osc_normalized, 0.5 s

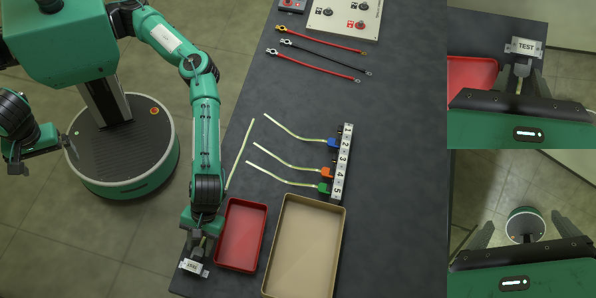R 651 -55 1126, 0 0 -100, 0 -100 0, 110. L 887 225 870, 37 -29 -88, -62 -78 -1, 42. Camera 1211 228 1923, -49 13 -86, 32 95 -4

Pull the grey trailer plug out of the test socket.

[0.000, 0.000, 0.000, 0.000, 0.000, 0.000, -1.00, 0.020, -0.035, -0.070, 0.000, 0.000, 0.000, 0.23]
